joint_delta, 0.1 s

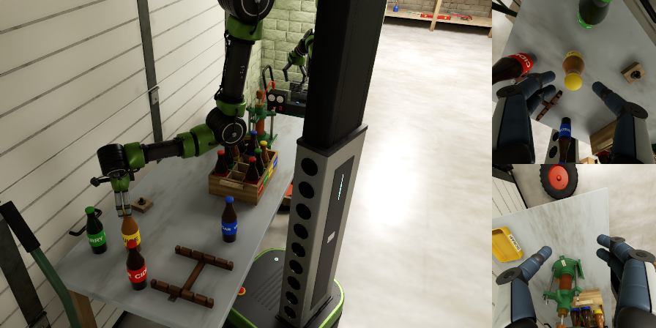R joints 52 15 82 36 -80 113, 446 -579 243, 0 0 -100, -97 -24 0, 68, tips 0 -43 145, 12 42 147, -12 42 147. L joints 69 3 89 39 -101 80, 280 553 195, 0 0 -100, 82 -58 0, 55, tips 0 37 146, 12 -36 146, -12 -35 146. Torso joints 837. Base. Camera -654 1040 1040, 54 -62 -56, -74 -67 2

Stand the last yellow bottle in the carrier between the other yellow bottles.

R500500500500500500501t500500500i500500500m500500500 L500520355494596415502t500501500i500499500m500499500 B500500500
